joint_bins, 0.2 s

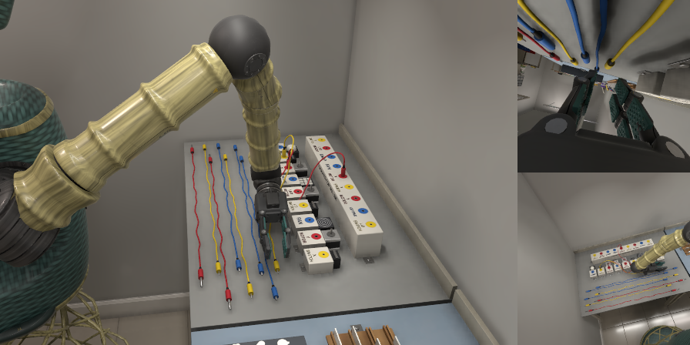R joints 125 3 25 109 -62 -95 -7, 604 -233 54, -28 -88 -39, 95 -30 0, 34. Torso joints 583. Base. Camera 175 -1055 810, 36 78 -51, 91 -42 1

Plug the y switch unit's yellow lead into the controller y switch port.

124 127 126 127 128 131 130 45 128 128 128 128
